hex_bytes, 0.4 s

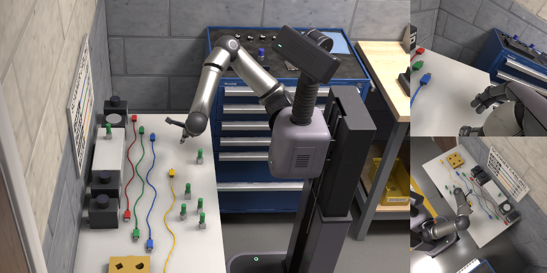R -16 1191 1413, -34 93 11, 32 0 95, 29, tips 12 18 104, 20 60 105, 5 60 105, -8 34 55. Base. Camera 1311, 3 64 77, 100 -5 0

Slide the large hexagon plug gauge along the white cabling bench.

5128B87BF7E57FD84CA32800800800800800800800800800800800800800800800
